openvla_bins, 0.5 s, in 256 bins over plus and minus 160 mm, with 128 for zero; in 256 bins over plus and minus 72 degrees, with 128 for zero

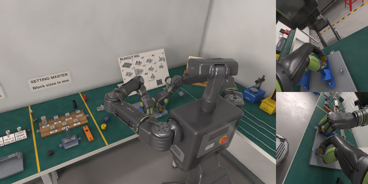R 155 115 1310, -2 83 56, -96 14 -24, 15, tips 14 33 124, 24 64 125, 6 60 124, -10 42 56, -22 42 51. L 51 146 1260, -1 82 57, -63 -45 64, 16, tips 16 -33 124, 24 -65 125, 6 -61 124, -11 -43 55, -22 -42 51. Base. Camera 882, 2 -82 -57

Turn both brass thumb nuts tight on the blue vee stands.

128 127 128 127 162 152 0 129 128 128 128 128 128 128 128 128 128 128 128 128 128 128 128 128 128 127 137 134 1 127 129 128 128 128 128 128 128 128 128 128 128 128 128 128 128 128 128
